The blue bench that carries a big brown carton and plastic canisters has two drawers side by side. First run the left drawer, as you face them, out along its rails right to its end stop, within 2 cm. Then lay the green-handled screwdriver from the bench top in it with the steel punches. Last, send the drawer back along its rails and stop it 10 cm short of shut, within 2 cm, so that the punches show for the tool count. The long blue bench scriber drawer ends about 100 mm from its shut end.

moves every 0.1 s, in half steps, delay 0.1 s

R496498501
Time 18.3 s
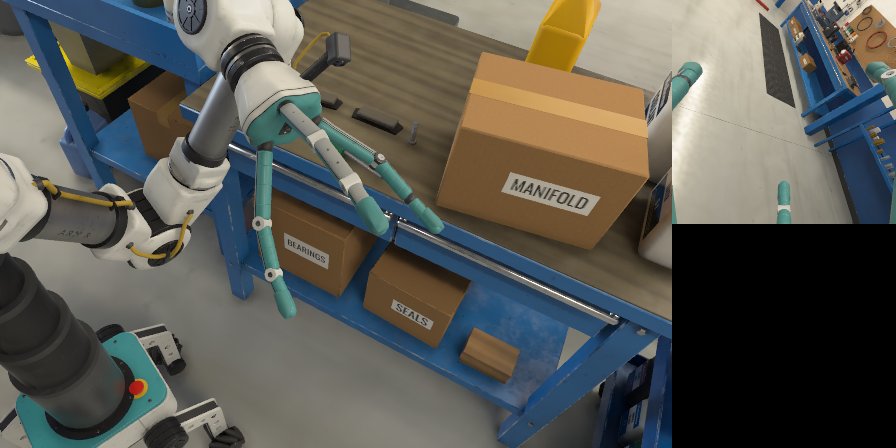C551 R511591316552530420424473441175t500404700i583548700m417548700e437650366

B500503498
B499512493
B497524485
B496537477
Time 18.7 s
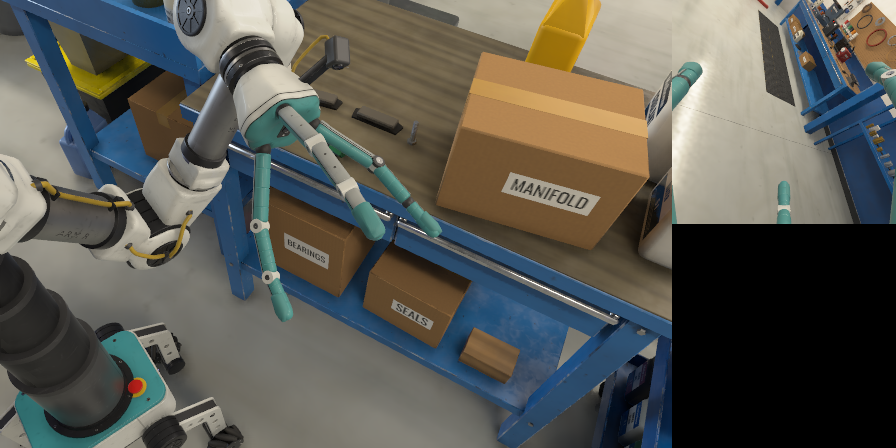C551 R510591315551530419424473442175t500404700i583548700m417548700e436650367

B495548471
B495556465
B494562461
B494566459
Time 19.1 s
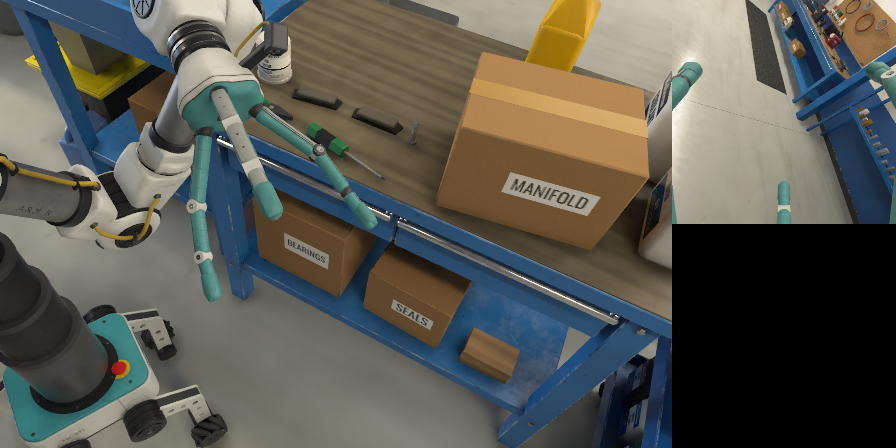C551 R490590319544530415419473449175t500404700i583548700m417548700e423650375

B494567458
B495566458
B495563459
B495558463
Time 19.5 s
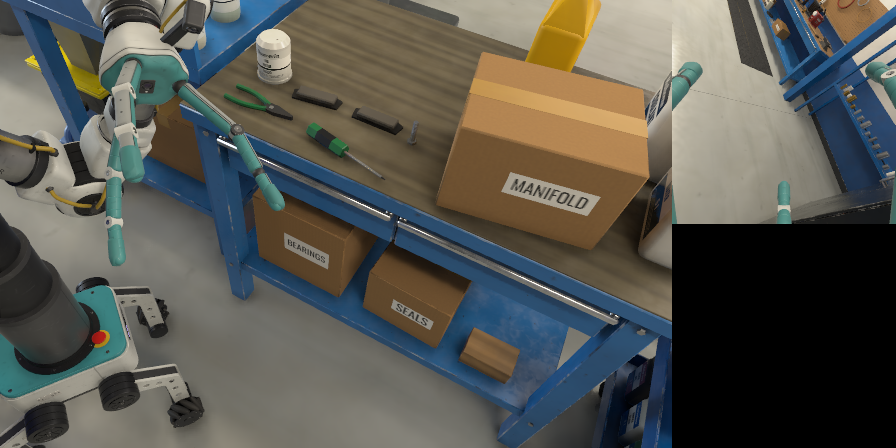C551 R466590326533530410413473459175t500404700i583548700m417548700e407650389

B495551468
B496542474
B497531480
R500500494 B498519488
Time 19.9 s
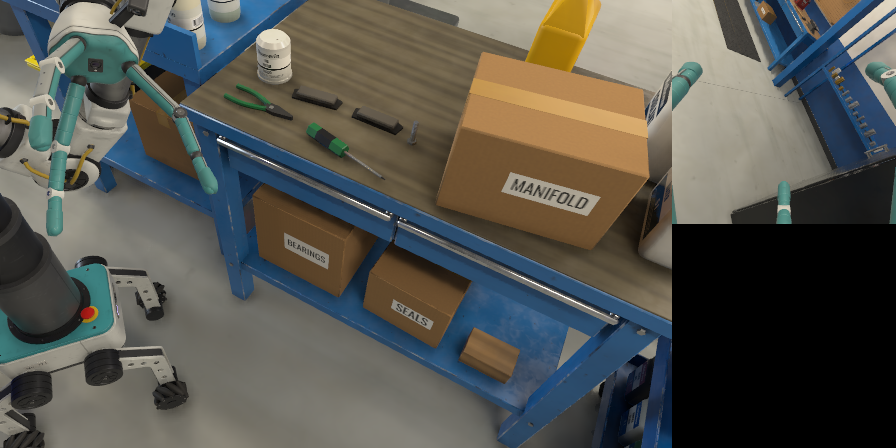C551 R449590333525529408410473467175t500404700i583548700m417548700e395650401

hold
hold
hold
hold
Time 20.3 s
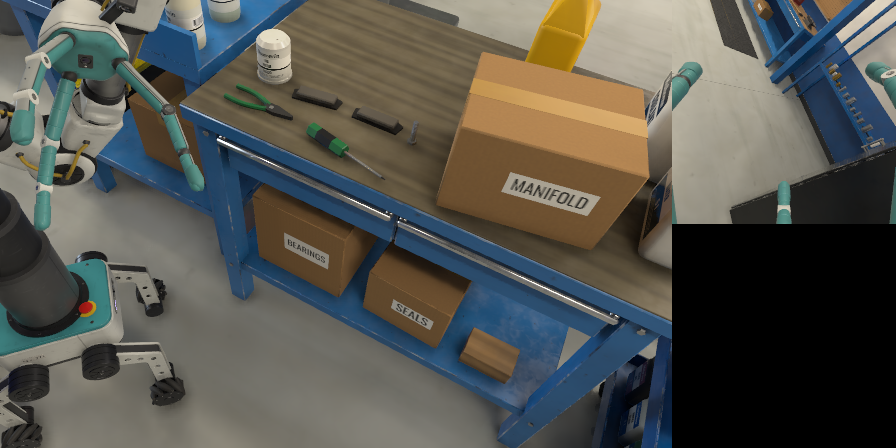C551 R447591333524530407409473468175t500404700i583548700m417548700e393650403

hold
hold
hold
hold
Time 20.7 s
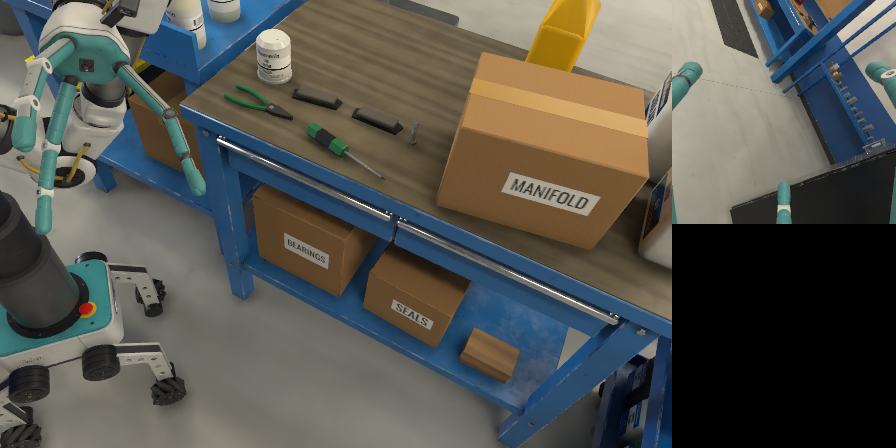C551 R447591332524530408409473468175t500404700i583548700m417548700e393650404

hold
hold
R505500503501494502500t500504500i497498500m503498500
R513502502503488503500t500509500i492495500m508495500
R528508504506476507500t500512500i490494500m510494500
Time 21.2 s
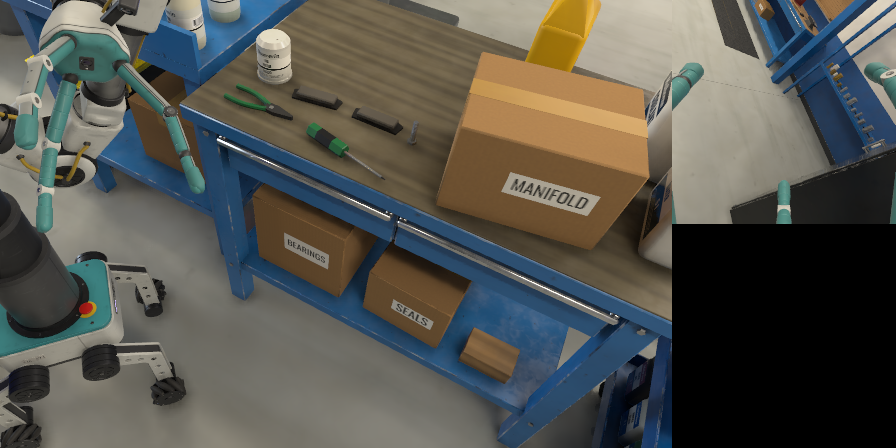C551 R448591333525530408410472467174t500407700i581546700m419546700e393650404

R539514505509468510500t500511500i490495500m510495500
R549520504512460511500t500511500i490495500m510495500
R556522507514454513500t500511500i491495500m509495500
R560524507514452513500t500511500i491494500m509494500
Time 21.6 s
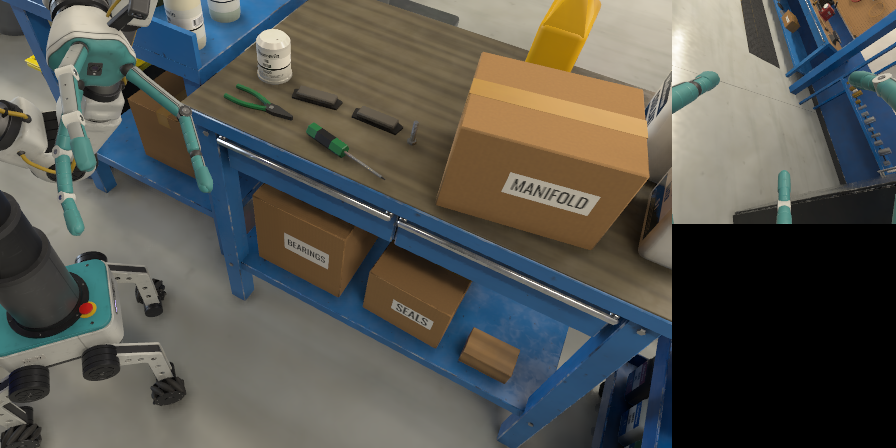C551 R455594334538536415418470451141t500423700i566539700m433539700e393649406

R561526509512450513500t500511500i491494500m509494500
R562530513512450511500t500511500i490494500m510494500e511494501
R561532516511450509500t500511500i490495500m510495500
R561536518511448509500t500511500i490495500m510495500
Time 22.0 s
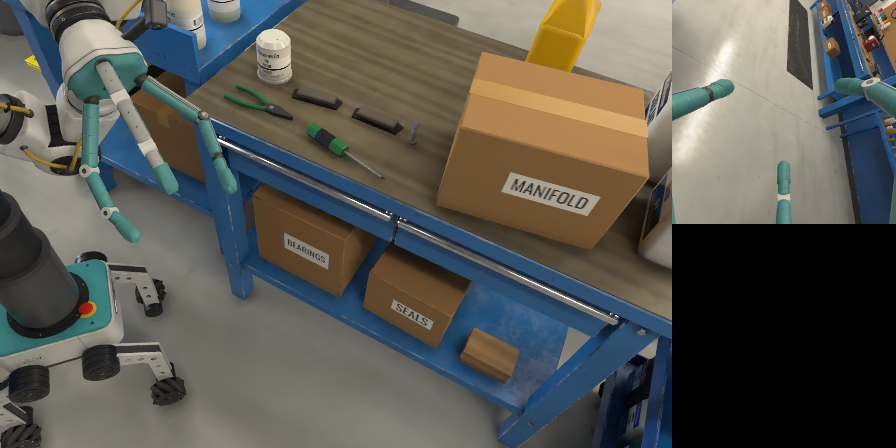C551 R466599336555544429436469430112t500438700i554531700m446531700e394647408

R562538519510448507500t500511500i490494500m510494500
R561542522510448507500t500512500i490494500m510494500
R561546524510448505500t500512500i490494500m510494500
R560548526509448504500t500512500i490494500m510494500e500512477
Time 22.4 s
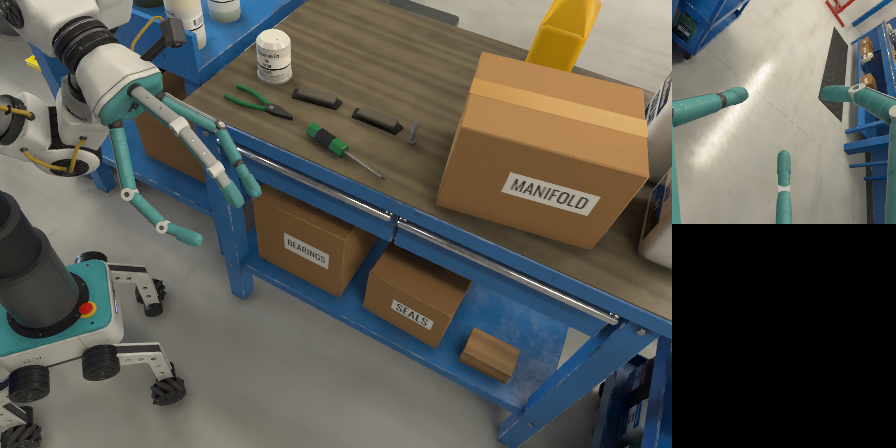C551 R477606340569551449459470414081t500454700i541524700m459524700e395647407

R558552529509448502500t500512500i489494500m511494500e495516470
R555556532509448502500t500512500i489494500m511494500
R552560535508448500500t500513500i489494500m511494500
R549564540508448498500t500506500i489494500m511494500
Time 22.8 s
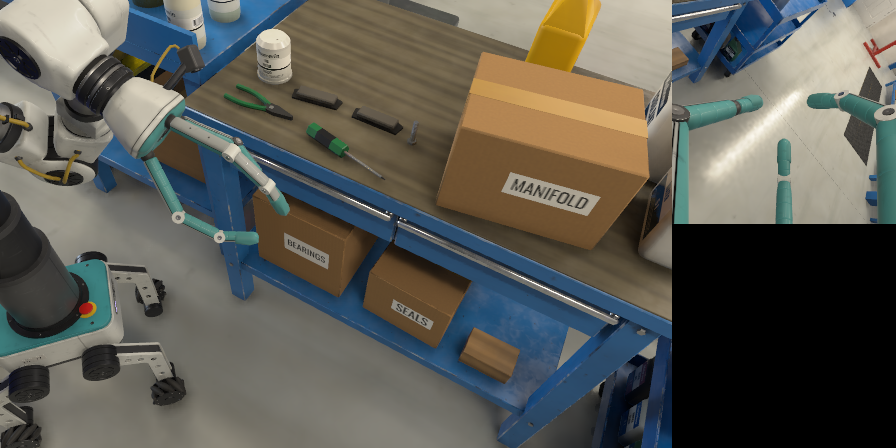C551 R487615346579554472484474405049t500471700i527516700m473516700e394649404

R546566543507448494500t500506500i495497500m505497500
R542570544506448492500t500502499i499499499m501499499
R539572547507448490500t500508498i493495497m507495497
R535576550507448490500t500501500i498499500m502499500
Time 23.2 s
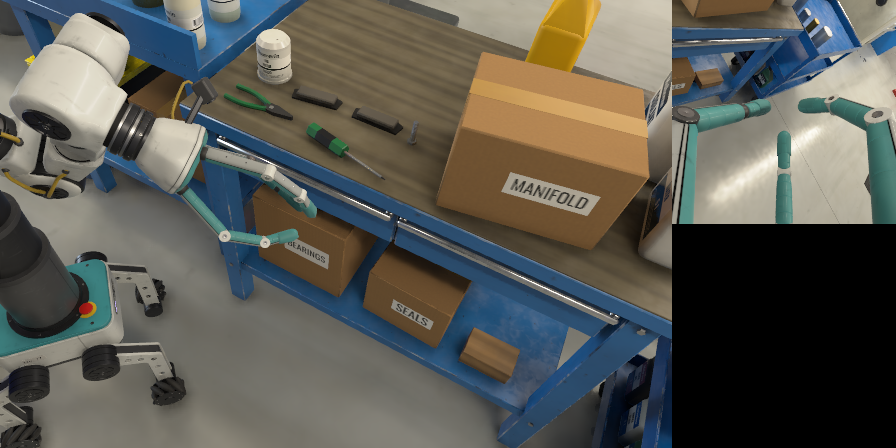C551 R495625354585553497510477403033t500478699i520512699m480512699e390653400

R534582553509448487500t500504499i494497499m506497499
R531586556508448485500t500498501i502501501m498501501
R527588559508450483500i502501501m498501501
R522590562508452479500
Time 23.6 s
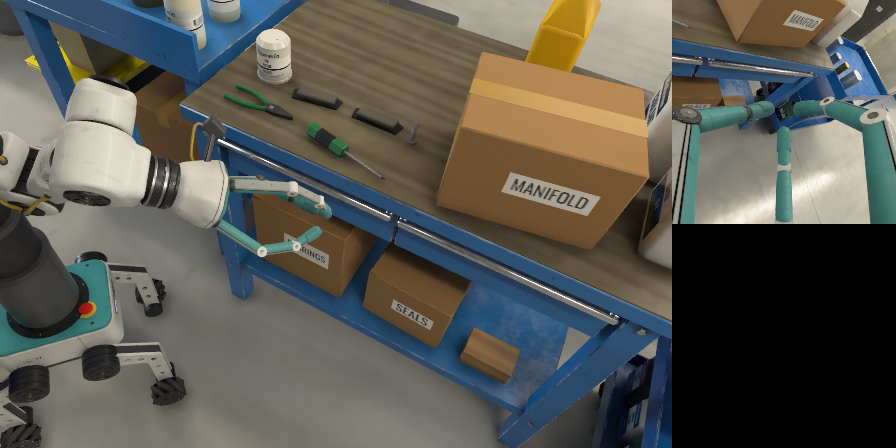C551 R501638364585547522535480409025t500481699i516509699m484509699e383658394

R518594563508454477500t500499500
R513598565509454474500
R507600569511456474500
R502602572513456471500
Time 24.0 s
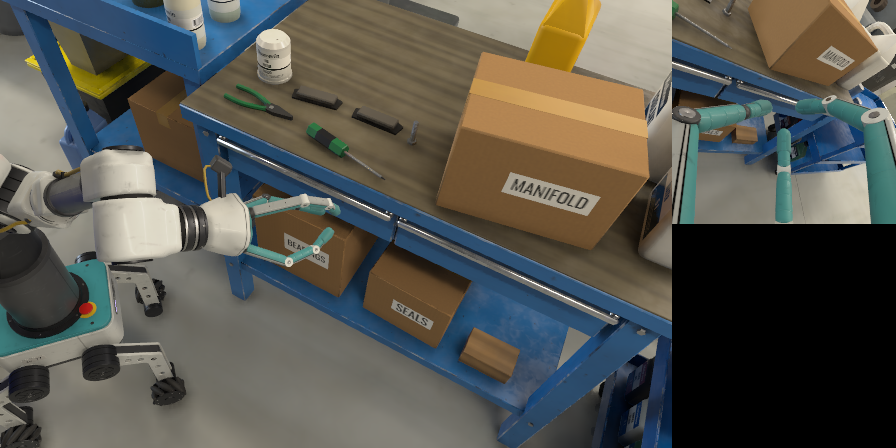C551 R504652375582536545554478419029t500479699i518510700m482510700e374662388

R499604575512458469500e465514458
R493604577513460467500e474510462
R487604579513462465500e486506467
R478606583515464464500e495504470
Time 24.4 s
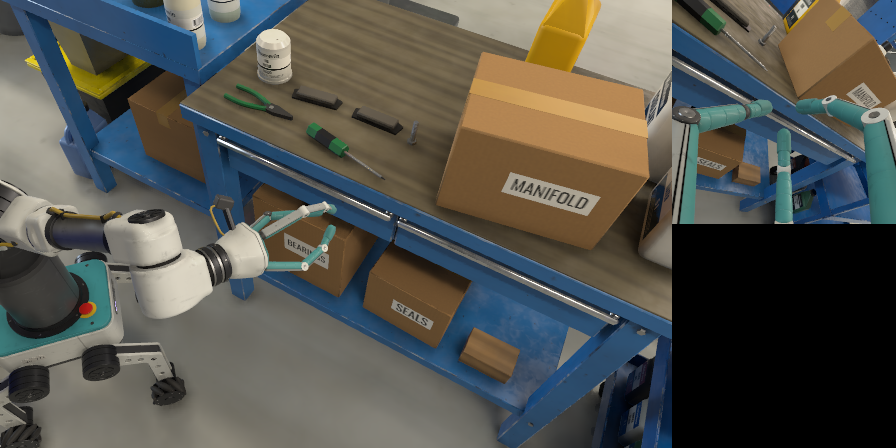C551 R504667388574520564567473431029t500479699i518510700m482510700e368665382

R473606585514466463500e507502475
R467604587514470461500e521500479
R461602588515472460500e534496482
R455596590515474458500e547492482
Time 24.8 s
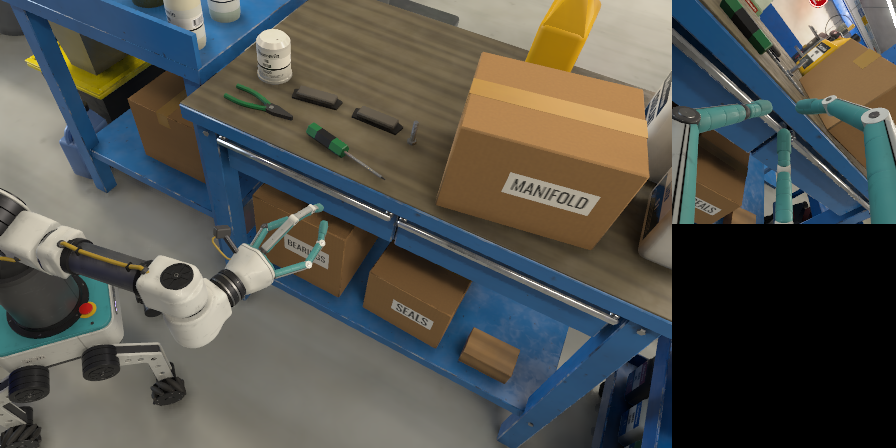C551 R499683402563501578573464441029t500479699i518510700m482510700e368665378

R452590587514476461500e557488481
R455572574511480466500
R461554559509486474500
R473532537506490484500
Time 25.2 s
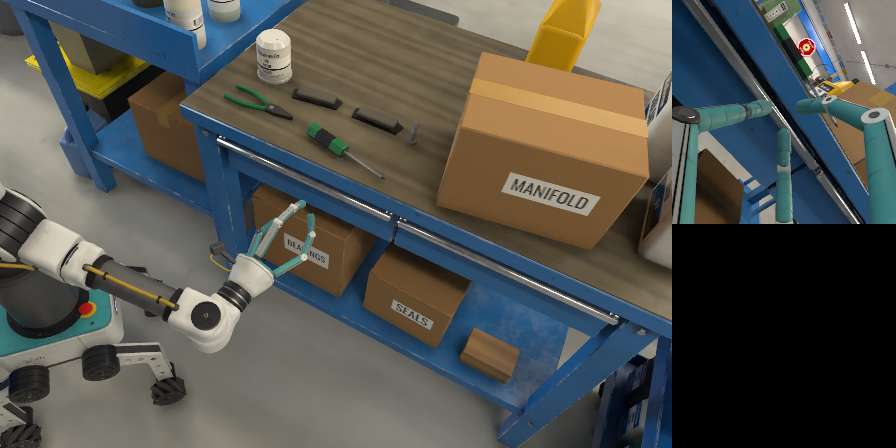C551 R492696415551483584571454447029t500479699i518510700m482510700e375664376

hold
R492504509
hold
hold
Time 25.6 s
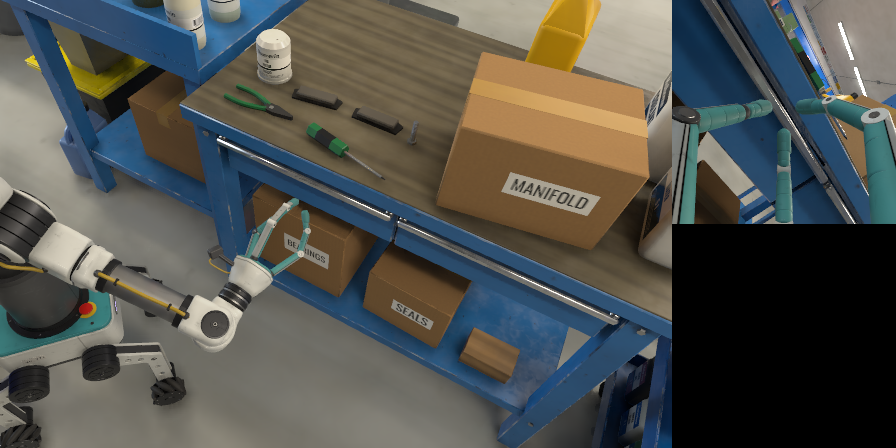C551 R489699418548479585570452448029t500479699i518510700m482510700e379663375

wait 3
R496496501
R495494504
hold
hold
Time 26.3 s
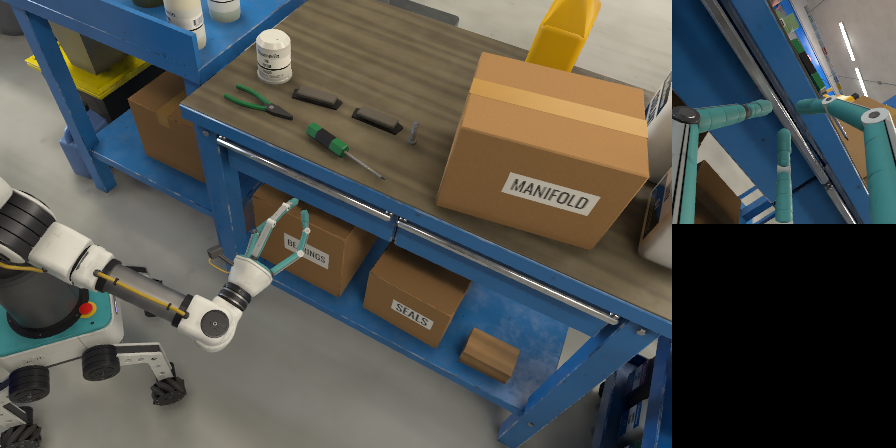C551 R489699419548479585571451448029t500479699i518510700m482510700e379663375

hold
hold
R511500516
R524504533
R541506557
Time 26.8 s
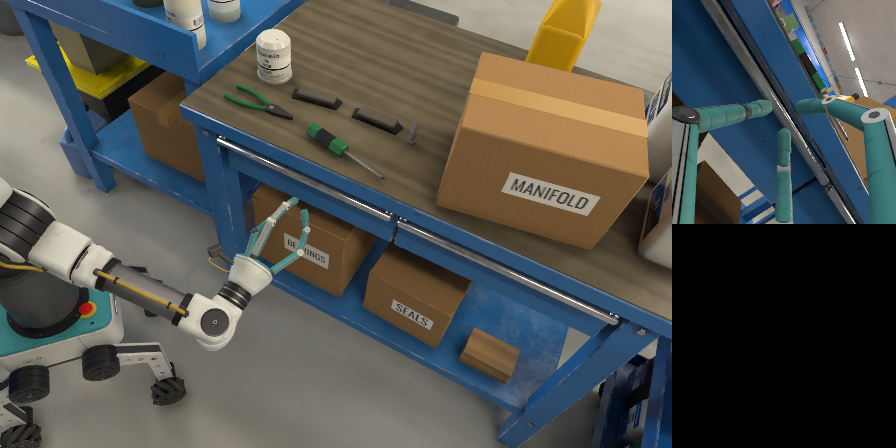C551 R490699420548479585571451448029t500479699i518510700m482510700e379663375

R552510570
R550506571
R541502563
R529500550
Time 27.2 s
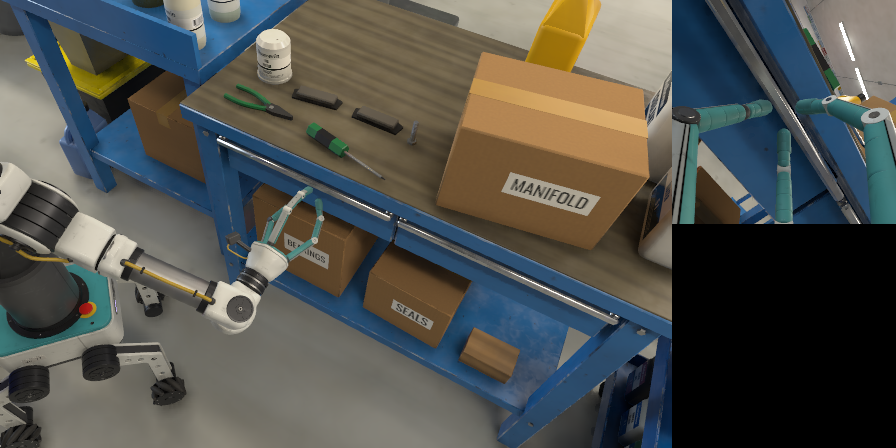C551 R497700429548478585570452448029t500479699i518510700m482510700e389659377

R519496538
R512496526498500501500
hold
R500496508
